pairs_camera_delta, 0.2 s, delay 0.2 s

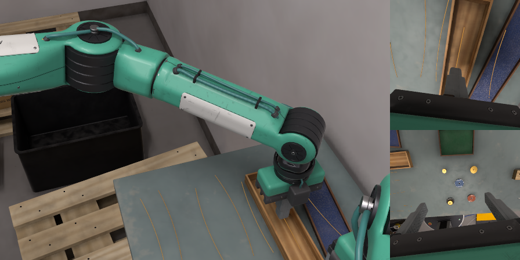R 191 225 547, 0 71 70, 40 65 -65, 110. L 169 156 913, 0 71 71, 95 -22 22, 0. Camera 800, 0 -71 -70

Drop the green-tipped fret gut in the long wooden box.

R: position x=+0 y=-1 z=+0 rotation rx=+0.0 ry=+0.0 rz=+0.0 | L: position x=+4 y=+21 z=+21 rotation rx=+0.1 ry=+0.2 rz=-0.3
